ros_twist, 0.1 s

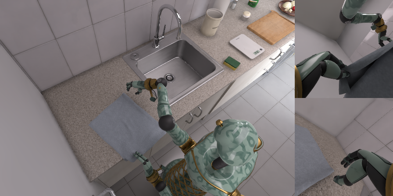R 142 -563 994, 20 -28 -94, 54 -77 34, 36, tips 13 15 104, 18 64 105, 4 64 105. L 318 -272 938, 18 -98 -9, -2 9 -100, 0, tips 11 -34 105, 18 -40 105, 3 -39 106. Camera 453 -81 1867, -35 -39 -85, -80 60 5

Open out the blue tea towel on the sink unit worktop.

right_twist: {linear: {x: 0.000, y: 0.000, z: 0.000}, angular: {x: 0.00, y: 0.00, z: 0.00}}
right_gripper: {position: 0.036}
right_thumb: {thumb_x: 0.000, thumb_y: 0.000, thumb_z: 0.000}
right_index: {index_x: 0.000, index_y: 0.000, index_z: 0.000}
right_middle: {middle_x: 0.000, middle_y: 0.000, middle_z: 0.000}
left_twist: {linear: {x: -0.099, y: -0.023, z: 0.061}, angular: {x: 0.33, y: -0.17, z: -0.27}}
left_gripper: {position: 0.001}
left_thumb: {thumb_x: 0.000, thumb_y: 0.000, thumb_z: 0.000}
left_index: {index_x: 0.000, index_y: 0.000, index_z: 0.000}
left_middle: {middle_x: 0.000, middle_y: 0.000, middle_z: 0.000}
